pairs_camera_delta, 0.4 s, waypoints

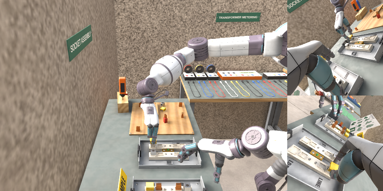R 45 207 1157, 2 91 42, 2 42 -91, 9, tips 21 38 153, 23 80 155, 9 55 79. L 212 273 899, -30 84 45, 80 47 -36, 119, tips 21 14 152, 30 -130 154, 6 -130 154. Base. Camera 1592, -1 -91 -41

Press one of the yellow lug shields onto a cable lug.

R: position x=+0 y=+0 z=+2 rotation rx=-1.8 ry=+3.0 rz=-0.5 grip=-9 thumb thumb_x=+2 thumb_y=+13 thumb_z=-4 index index_x=+2 index_y=-12 index_z=-3 middle middle_x=+0 middle_y=+0 middle_z=+0 | L: position x=+0 y=+0 z=+0 index index_x=+0 index_y=+0 index_z=+0 middle middle_x=+0 middle_y=+0 middle_z=+0 | base forward=+0 left=+0 turn_left=+0.0
